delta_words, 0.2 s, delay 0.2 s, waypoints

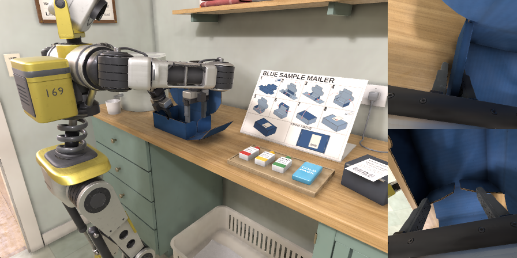R 0 357 1062, -2 100 -2, 71 3 70, 86. L -138 417 1241, 27 91 31, 69 4 -72, 17. Base. Camera 1304, -1 36 93, 100 2 0

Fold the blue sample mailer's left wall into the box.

R right 2 down 9 near 1 tipaway 0 open 2 L up 1 away 3 tipaway 1 close 1 B500500500
